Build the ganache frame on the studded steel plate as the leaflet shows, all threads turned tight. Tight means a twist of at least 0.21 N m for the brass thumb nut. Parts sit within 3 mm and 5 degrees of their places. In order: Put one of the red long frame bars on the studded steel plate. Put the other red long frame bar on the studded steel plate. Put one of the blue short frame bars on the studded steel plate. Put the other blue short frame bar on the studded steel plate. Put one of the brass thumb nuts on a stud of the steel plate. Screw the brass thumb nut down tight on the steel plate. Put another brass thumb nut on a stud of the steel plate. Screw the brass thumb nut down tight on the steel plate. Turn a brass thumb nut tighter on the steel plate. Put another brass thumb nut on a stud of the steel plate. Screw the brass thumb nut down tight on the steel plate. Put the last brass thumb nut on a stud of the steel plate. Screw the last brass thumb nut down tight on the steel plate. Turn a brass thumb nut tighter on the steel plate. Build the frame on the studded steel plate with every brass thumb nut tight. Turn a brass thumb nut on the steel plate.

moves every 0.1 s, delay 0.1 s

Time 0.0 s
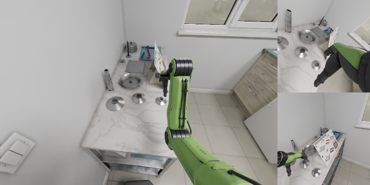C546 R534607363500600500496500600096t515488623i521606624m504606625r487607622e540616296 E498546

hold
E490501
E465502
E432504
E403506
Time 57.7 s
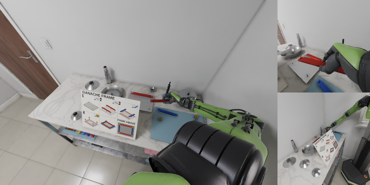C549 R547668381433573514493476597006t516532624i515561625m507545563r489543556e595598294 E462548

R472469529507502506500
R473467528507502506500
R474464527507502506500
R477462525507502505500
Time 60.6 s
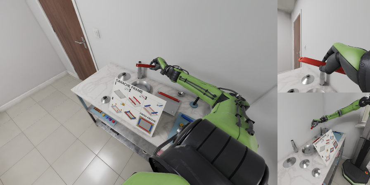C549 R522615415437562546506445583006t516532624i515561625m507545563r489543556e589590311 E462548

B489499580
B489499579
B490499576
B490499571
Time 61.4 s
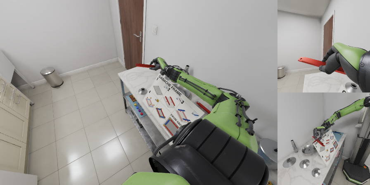C549 R522615416437562546506445583006t516532624i515561625m507545563r489543556e589590311 E462548

B496500533
B497500523
B498500513
R501499501 B500500502
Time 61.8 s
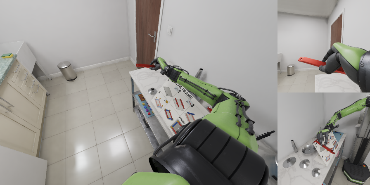C549 R522615416437562546506445583006t516532624i515561625m507545563r489543556e589590311 E462548

R502499500 B504500490
B509500476
B514499463
R500501502 B517499451
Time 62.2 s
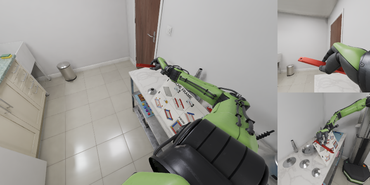C549 R522615416437562546506445583006t516532624i515561625m507545563r489543556e589590312 E462548

R501500501 B521499442
B524498435
R501499500 B526498429
R501500500500501500500 B526498427
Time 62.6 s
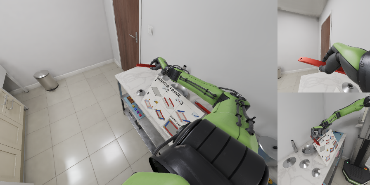C549 R523615416437563546506445583006t516532624i515561625m507545563r489543556e589590312 E462548

B527498426
B527498427
B525498430
B523498436
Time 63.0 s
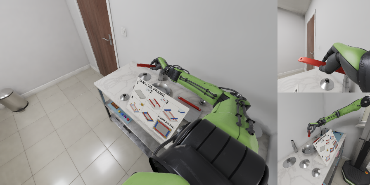C549 R523615416437563546506445583006t516532624i515561625m507545563r489543556e589590311 E462548

R500499499 B520498445
B516499455
R499499499 B512499467
R498499499 B508499478
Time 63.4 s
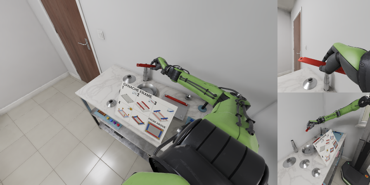C549 R523615416437563546506445583006t516532624i515561625m507545563r489543556e589590311 E462548

hold
R498499498
hold
hold
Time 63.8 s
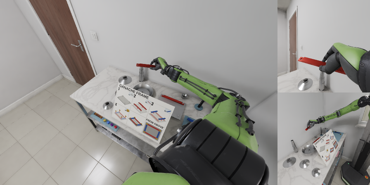C549 R522615416437563546506445583006t516532624i515561625m507545563r489543556e589590311 E462548

hold
hold
hold
hold
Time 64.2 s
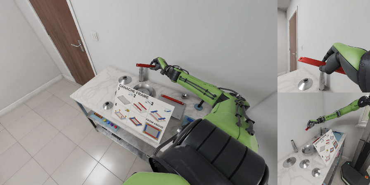C549 R522615416437563546506445583006t516532624i515561625m507545563r489543556e589590311 E462548

hold
R505510497497501502500 B500500500
R511523495493502504500
R519535493490503506500
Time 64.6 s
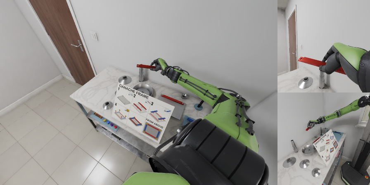C549 R524619415437563545508448585006t516532624i515561625m507545563r489543556e589590311 E462548

R524542490487505507500
R526545488487507507500
R527544487487508506500
R527543484487508504500
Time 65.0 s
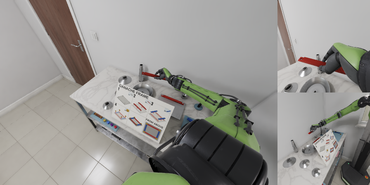C549 R534637411434564539520465592006t516532624i515561625m507545563r489543556e590594307 E462548

R527541482488509503500
R529540482488510502500
R531539482488511502500
R533538482489513502500
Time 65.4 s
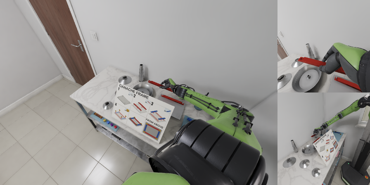C549 R546655403436568536534484593006t516532624i515561625m507545563r489543556e592597302 E462548

R532537481489513502500
R527536475490511500500
R521533468490508496500
R511529461490503491500
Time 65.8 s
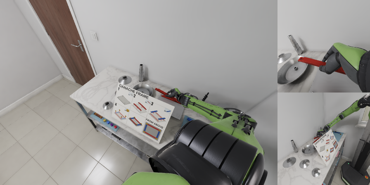C549 R559672394441573535550499587006t516532624i515561625m507545563r489543556e593600296 E462548

R501523457491499488500
R497520461493497489500
R497519470495497492500
R497518482
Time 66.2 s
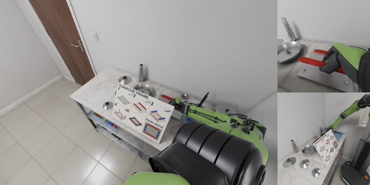C549 R561683378453584526550501587006t516532624i515561625m507545563r489543556e597599290 E462548

R499516493499500499500
R500509498
hold
hold
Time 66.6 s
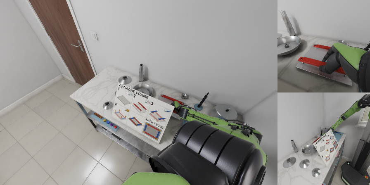C549 R560688374454586524549502587006t516532624i515561625m507545563r489543556e594604286 E462548

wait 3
R500499500
hold
R500499500
hold
hold
R499502501
R498504501
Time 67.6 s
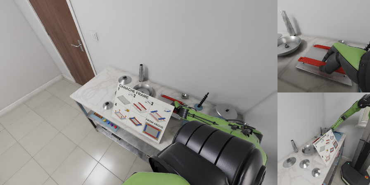C549 R561688374454586524549502587006t516532624i515561625m507545563r489543556e595604286 E462548

R498505501500501500500
R499504500
R499503500
R500502500
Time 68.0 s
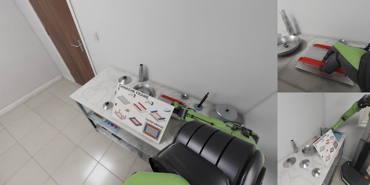C549 R560690375455586525550501587006t516532624i515561625m507545563r489543556e593607286 E462548

hold
hold
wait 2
R499500500
R499501500
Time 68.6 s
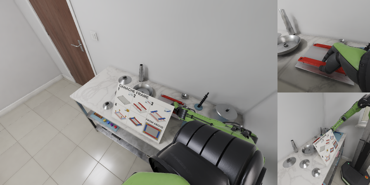C549 R560691375455586525550501587006t516532624i515561625m507545563r489543556e592607286 E462548

R500502500
R500503500
R499503500
R499504499
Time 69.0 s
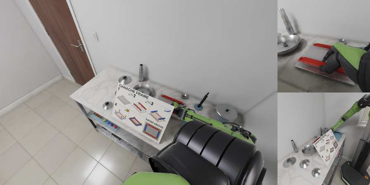C549 R560692375455585525550501587006t516532624i515561625m507545563r489543556e592608285 E462548

R500504499
R500505499500500500500
R499505500
R500505499
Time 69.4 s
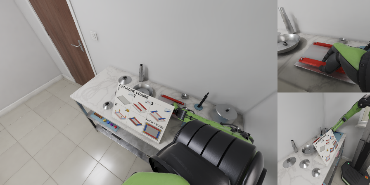C549 R560694375455585525550501587006t516532624i515561625m507545563r489543556e590610285 E462548

R500505499
R500499500
hold
R500500500
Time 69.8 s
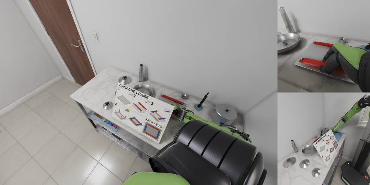C549 R560694375455585525550501587006t517532624i515561625m507545563r489543556e589611285 E462548

hold
hold
hold
R500496500
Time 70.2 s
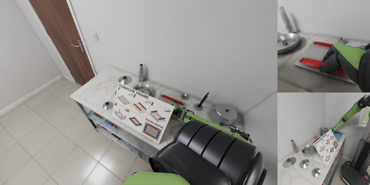C549 R560694375455586525550501587006t517532624i515561625m507545563r489543556e590611285 E462548

R499491500
R499489500
R499490499
R500490500
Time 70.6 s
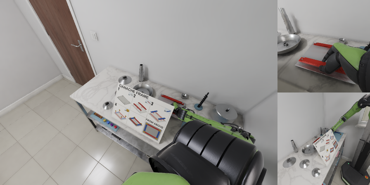C549 R559692375455586525550501587006t516532624i515561625m507545563r489543556e591609285 E462548

R500490500
hold
hold
hold
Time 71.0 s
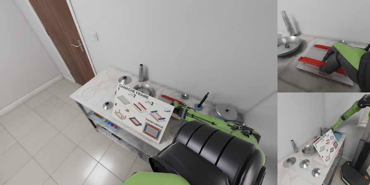C549 R559688375455586525550501587006t516532624i515561625m507545563r489543556e594605286 E462548

hold
R501504500501499501500
R502508500501498502500
R501506500
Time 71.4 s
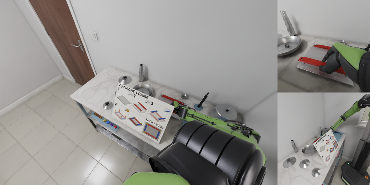C549 R560689375454585525549501587006t516532624i515561625m507545563r489543556e593606286 E462548

hold
hold
hold
R500500500
R501502500
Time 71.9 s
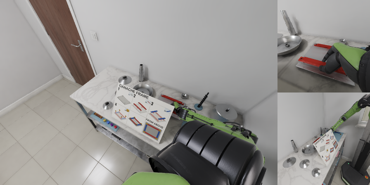C549 R560691375453585525548501588006t516532624i515561625m507545563r489543556e592607285 E462548

R500503500
R500502500
R500502500
R499503500
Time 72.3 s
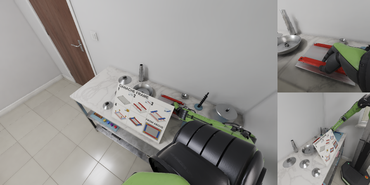C549 R560692375453585525548501587006t516532624i515561625m507545563r489543556e592608285 E462548

R499504500
R500504500
R500505499500500500500
R499505499
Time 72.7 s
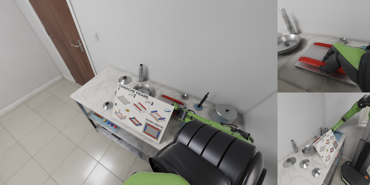C549 R560694375453584525548501587006t516532624i515561625m507545563r489543556e590610285 E462548

R499505499
R499505499
R499504499
R500503499
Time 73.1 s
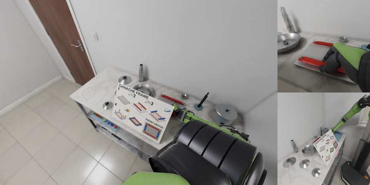C549 R560696375453584525549501587006t516532624i515561625m507545563r489543556e588612284 E462548

R500503499
R500502499
R499501499
hold
R500499500500500500500
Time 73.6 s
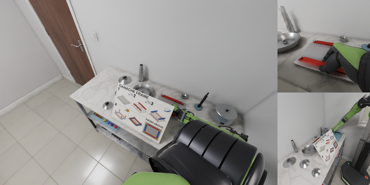C549 R560697375453584525548501587006t516532624i515561625m507545563r489543556e587613285 E462548

hold
R499500499
hold
hold
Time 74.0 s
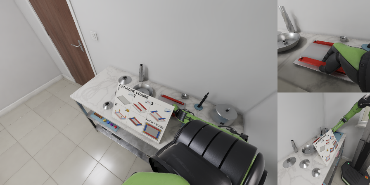C549 R560697375453584525548501587006t516532624i515561625m507545563r489543556e587613284 E462548

hold
Rt502517494i503483494
Rt501507498i501493498
Rt500499500i500501500
Rt500498500i500502500
Rt500497500i500503500
Rt500496500i500504500
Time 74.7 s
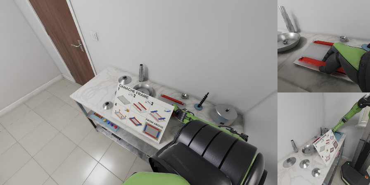C549 R560697375453584525548501587008t516530624i515563625m507545563r489543556e587613284 E462548

Rt500494500i500506500m500500503r500498504
Rt499495500i499507500m500500506r501497506
Ri499507500m500500507r501498507
Rm500500506r500499506
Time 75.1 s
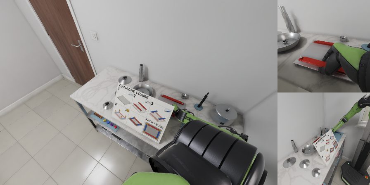C549 R560697375453584525548501587016t516525624i515568625m507544566r489541559e587613284 E462548

Ri500504501m500500502r500500504
Rm499500502r500500503
Rm499500502
hold
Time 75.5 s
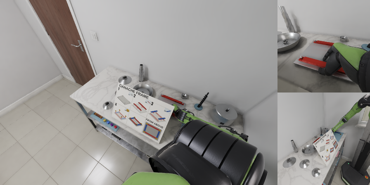C549 R560697375453584525548501587019t515524624i515572625m506544572r490540566e588613285 E462548

Rm500500502
R500500500t499499500i499503500
R501490501500499500500t500499500
R502479501m500500501
R514475500499500496500t500499500i500498500
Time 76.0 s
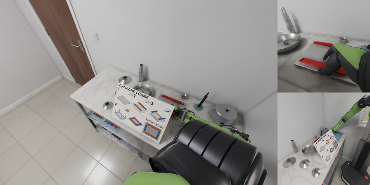C549 R560694375453584525548501588021t515523624i515574625m506544573r490540566e589612285 E462548

R528478500497502490500i500497500
R540485501497504486500
R546492502497506485500i500498500
R549494502497507484500
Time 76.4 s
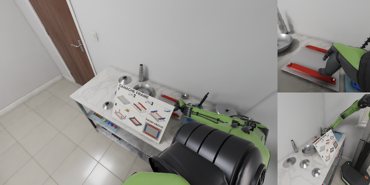C549 R574687375467592523551496586021t515522624i515572625m506544574r490540566e597599289 E462548

R549494501498507483500
R549493498497506483500
R547491496497506483500
R544492492496506482500
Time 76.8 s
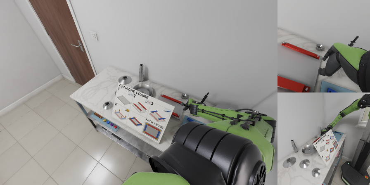C549 R596684375493597522557486581021t515522624i515572626m506544574r490540566e600592291 E462548

R540494486495504482500
R532499476493502484500
R524505466490500485500
R515508463489499486500
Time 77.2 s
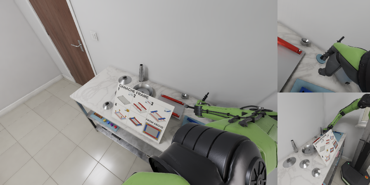C549 R613683367518597513557479580021t515522624i515572626m506544574r490540566e602587292 E462548

R509508465488499486500
R505506473489499486500
R503503482489500485500
R500499489489501485500
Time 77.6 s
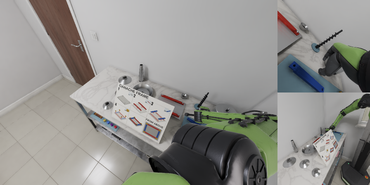C549 R618685354539592498551481584021t515522624i515572626m506544574r490540566e604588288 E462548

R498497493489502486500
R495496496488503487500
R493495496487504488500
R490495495485504489500
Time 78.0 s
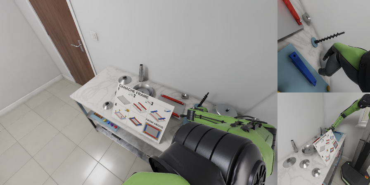C549 R618683350556581481550485585021t515522624i515572626m506544574r490540566e600596287 E462548

R488495495484504491500
R488499495487505494500
R490505496490506498500
R494510497495506500500
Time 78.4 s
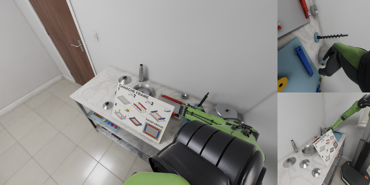C549 R613682347563568462555496583021t515522624i515572626m506544574r490540566e593605288 E462548

R498511499499505502500
R500508500
R500503500500501501500
hold
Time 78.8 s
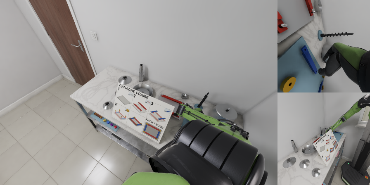C549 R612686346559568456560500580021t515522624i515572626m506544574r490540566e588610289 E462548

R500500500
R500501500
R500507500502500502500
R500515499503500504500
R500518499504500505500
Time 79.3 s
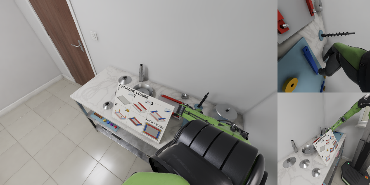C549 R612688346557570457560500580021t515522624i515572626m506544574r490540566e588610289 E462548

R500517500504500505500
R500515499504500505500
R500513499503500504500
R501509499502500503500
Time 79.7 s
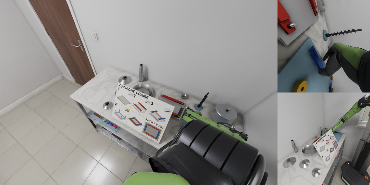C549 R612696346552576461560500580021t515522624i515572626m506544574r490540566e587612288 E462548

R500506500502500502500
R500503500
hold
R500501499
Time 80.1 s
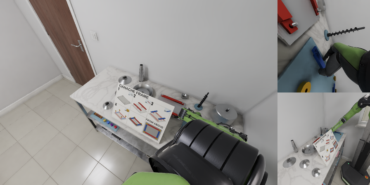C549 R612698346550578462560500580021t515522624i515572625m506544574r490540566e586613287 E462548

hold
Rt500502500i500497500
Rt500504500i500494500
hold
Rt501504500i501493499
R500501500t501504500i501493499
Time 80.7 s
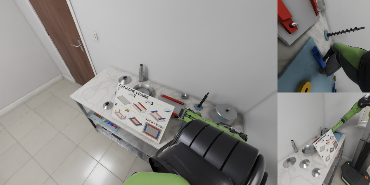C549 R612698346550578462560500580016t514526624i514569626m506544574r490540566e586613287 E462548

Ri501493500
Rt500504500
Rt500504500i500495500
Rt500504500i501492499
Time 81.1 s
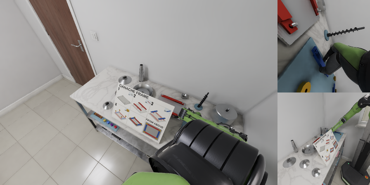C549 R612698347550578462560500580010t515529624i515564626m506544574r490540566e586613287 E462548

Rt500504500
Rt501501500i501496499
Rt501507498i502491497m500500499r500500499
Rt501513496i502485495m500500497r500500497
Rt501516495i503482494
Rm500500497r500500497
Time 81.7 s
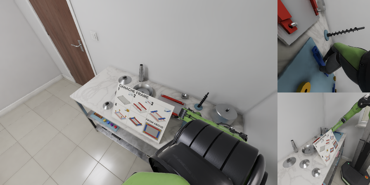C549 R612698347550578462560500580006t515532624i515562626m506544572r490541564e586613287 E462548

Rm500500497r500500497
Rm500500497
Rm500500497r500500497
hold
R499501499m500500497r500501497
R500493500500497499500
